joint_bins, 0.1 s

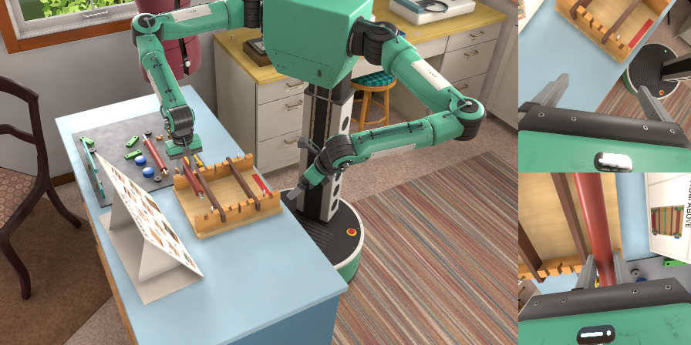R joints 91 33 -111 92 90 -69 1, 613 -164 143, -1 -1 -100, 85 -53 -1, 27. L joints 76 61 -83 104 108 -67 -56, 562 245 236, -2 -53 -85, -100 4 1, 110. Torso joints 780. Base. Camera 1602 760 1267, -64 -41 -65, -54 84 0

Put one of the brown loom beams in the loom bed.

125 122 126 120 128 131 127 0 128 128 128 128 128 128 128 255 128 128 128 128
